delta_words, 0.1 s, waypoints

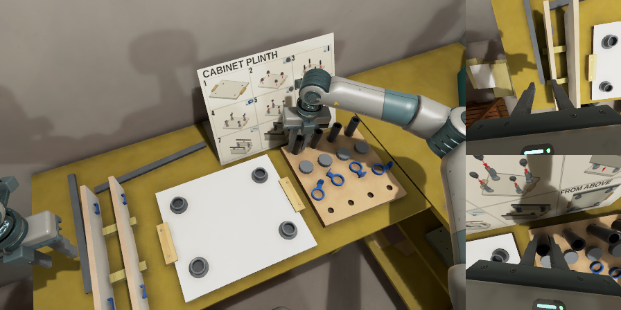R 200 764 524, 0 100 0, 100 0 4, 28. L -393 648 150, 0 100 0, 93 0 38, 44. Base. Camera 817, -1 84 54, 100 1 0

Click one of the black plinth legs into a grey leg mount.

R up 15 tipaway 0 close 10 L right 0 tipaway 0 close 1 B500500500
